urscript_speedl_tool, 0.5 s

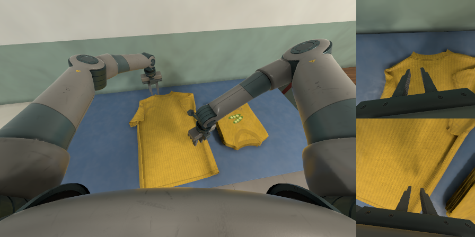R 111 639 265, 0 100 0, 85 0 52, 30. L -173 638 652, 0 100 0, 96 -1 27, 35. Base. Head 0 56. Camera 713, 0 83 55, 100 0 0

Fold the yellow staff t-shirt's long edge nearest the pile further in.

speedl(in_tool([0.000, 0.000, 0.000, 0.00, 0.00, 0.00]), a=5) # right
rq_move(196) # right
speedl(in_tool([0.000, 0.000, 0.000, 0.00, 0.00, 0.00]), a=5) # left
rq_move(186) # left
set_base([-0.114, 0.055, -0.503])
set_head([0.00, 0.00])
